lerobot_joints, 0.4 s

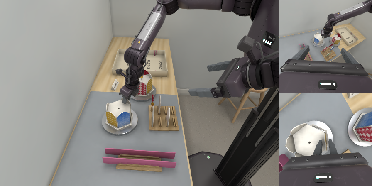R joints 84 47 -124 82 -51 -16 -1, 517 -366 120, 17 -23 -96, -79 -61 0, 22. L joints 38 45 -35 144 -66 -22 -75, 363 -26 451, 35 -77 -54, -84 -51 19, 110. Torso joints 892. Base. Camera 686 308 757, -26 -72 -65, -94 33 1
{"right_j1.pos": 83.5, "right_j2.pos": 46.6, "right_j3.pos": -124.1, "right_j4.pos": 81.8, "right_j5.pos": -50.9, "right_j6.pos": -16.2, "right_j7.pos": -0.8, "right_grip.pos": 20, "left_j1.pos": 38.2, "left_j2.pos": 45.1, "left_j3.pos": -35.4, "left_j4.pos": 144.0, "left_j5.pos": -65.6, "left_j6.pos": -22.0, "left_j7.pos": -75.4, "left_grip.pos": 100, "t1.pos": 891.7, "forward.pos": 0.0, "left.pos": 0.0, "turn_left.pos": 0.0}

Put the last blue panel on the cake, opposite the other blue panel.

{"right_j1.pos": 88.8, "right_j2.pos": 49.5, "right_j3.pos": -123.8, "right_j4.pos": 88.0, "right_j5.pos": -57.0, "right_j6.pos": -16.3, "right_j7.pos": 5.3, "right_grip.pos": 20, "left_j1.pos": 38.5, "left_j2.pos": 45.0, "left_j3.pos": -35.3, "left_j4.pos": 144.1, "left_j5.pos": -65.9, "left_j6.pos": -21.8, "left_j7.pos": -74.9, "left_grip.pos": 100, "t1.pos": 890.2, "forward.pos": -0.1, "left.pos": 0.2, "turn_left.pos": 0.0}
